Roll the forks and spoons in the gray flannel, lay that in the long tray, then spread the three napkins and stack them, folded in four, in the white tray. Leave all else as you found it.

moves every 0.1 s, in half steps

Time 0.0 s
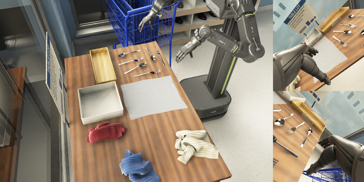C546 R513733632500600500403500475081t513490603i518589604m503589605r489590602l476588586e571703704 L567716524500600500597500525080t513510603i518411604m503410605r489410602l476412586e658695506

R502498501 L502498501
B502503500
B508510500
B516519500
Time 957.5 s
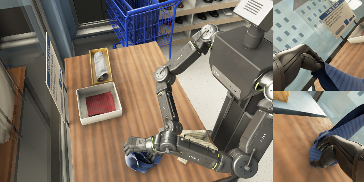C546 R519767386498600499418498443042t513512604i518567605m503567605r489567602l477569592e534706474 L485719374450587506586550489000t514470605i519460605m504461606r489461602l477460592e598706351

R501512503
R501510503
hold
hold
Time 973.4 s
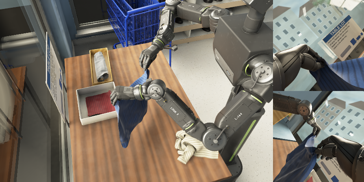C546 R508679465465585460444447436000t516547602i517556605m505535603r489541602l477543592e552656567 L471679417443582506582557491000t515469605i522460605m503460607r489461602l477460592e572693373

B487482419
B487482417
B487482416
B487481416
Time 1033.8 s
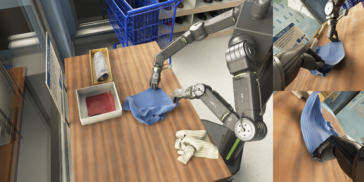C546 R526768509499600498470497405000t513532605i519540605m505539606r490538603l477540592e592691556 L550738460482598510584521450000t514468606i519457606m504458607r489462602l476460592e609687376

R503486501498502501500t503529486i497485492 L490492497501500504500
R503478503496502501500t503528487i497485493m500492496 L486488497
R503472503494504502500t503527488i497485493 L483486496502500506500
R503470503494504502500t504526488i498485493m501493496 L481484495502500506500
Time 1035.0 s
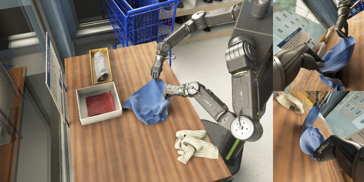C546 R527748512493599487460486410000t512532605i518540605m504539606r490538603l477540592e597682577 L537727458473595516582531452000t514468606i519456606m504458607r489462602l476460592e601681373

R510420515487512505500 L460452492506498509500
R510420515487512505500 L461452494506498510500e476476493
R510422515487512505500 L461452494504500511500e476476493
R511422517485514506500 L459452495504500511500
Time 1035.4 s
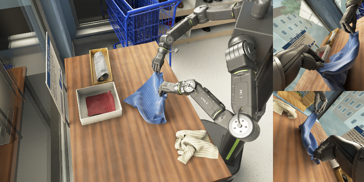C546 R528733515488597480453477415000t512532605i519540605m504539606r490538603l477540592e601677585 L529718456468593519580537453000t514468606i519456606m504458607r489462602l476460592e597676371

R511424517488514507500 L459452495504500509500
R511424517488514507500e522466539 L459452499506500509500
R510430515490512506500e520466533 L459450505506500509500
R510434515489512504500e519466531 L460450514504502509500
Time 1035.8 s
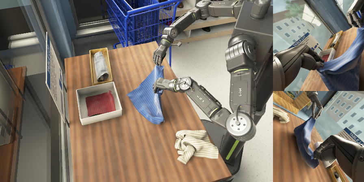C546 R529721517482595475447470421000t512532605i519541605m504539606r490538603l477540592e605672592 L522710456464591522578542454000t514468606i519456606m504458607r489462602l476460592e593673371

R512440515491510506500 L460450518503502507500
R513442516491512506500 L459448523503502507500
R513442516493510505500 L460448524
R513444516493512505500 L461446526503502507500
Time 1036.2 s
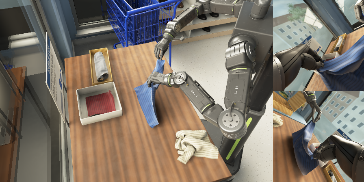C546 R531711520478593472443464426000t512532605i519541605m504539606r490538603l477540592e609667597 L514702460461589524576546454000t514468606i519456606m504458607r489462602l476460592e584669371

R513442516493512505500 L461448526505502507500
R512442515493512505500 L460448524505502507500e442448510
R512442515493512505500 L460448524505504507500e442438512
R512444515494510507500 L461448526e444436511
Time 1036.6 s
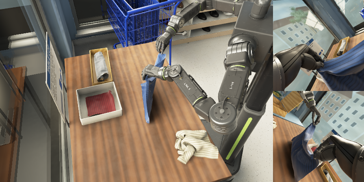C546 R532701522473592471439460431000t512532605i519541605m504539606r490538603l477540592e613662601 L507694464458587526574549454000t514468606i519456606m504458607r489462602l476460592e574662373

R513444516494510507500 L460448524503502507500e452452515
R513444516493512505500 L461448522503502507500
R513444516493512505500 L461450522503502507500
R512450515493512505500 L464452527505502507500
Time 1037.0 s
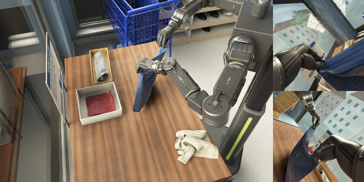C546 R533692525468590469436456437000t512532605i519541605m504539606r490538603l477540592e617660603 L500686468456585528572552454000t514468606i519456606m504458607r489462602l476460592e568657376

R512460515495510504500 L467462537504504505500
R512472515495510504500 L470472544
R512482515497510503500 L473482552501504504500
R512488515499510503500 L475486557501504502500
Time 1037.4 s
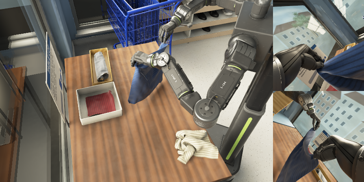C546 R535687527464588469433453442000t512532605i519541605m504539606r490538603l477540592e620660605 L494681475455584530570554453000t514468606i519456606m504458607r489462602l476460592e562669383

R514492514498508501500 L478490558501506502500
R513494512498508501500 L478490558
R513494512498508501500 L477490556501504504500
R511492513501510502500 L477490556501504504500
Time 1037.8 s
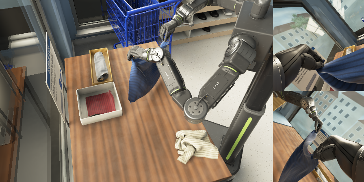C546 R536685530462588470431452446000t512532605i519541605m504539606r490538603l477540592e623661606 L490679484455584532568555451000t514468606i519456606m504458607r489462602l476460592e555677393

R511492513501510502500 L477492556501504504500
R513492512500510500500 L478492558501504502500
R512494515498510501500 L478492558503504501500
R514494514498508501500 L477490556501504502500
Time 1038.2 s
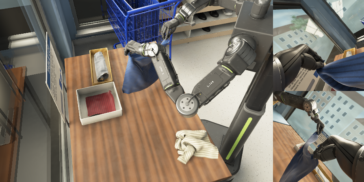C546 R538684532460588473428452450000t512532605i519541605m504539606r490538603l477540592e626662607 L485678494455583533567556450000t514468606i519456606m504458607r489462602l476460592e550681403

R511494513499508503500 L477490556501504502500
R511492513501510502500 L476490555501504502500
R513492512500510500500 L476492555501504502500
R513492512500510500500 L476492555501504502500
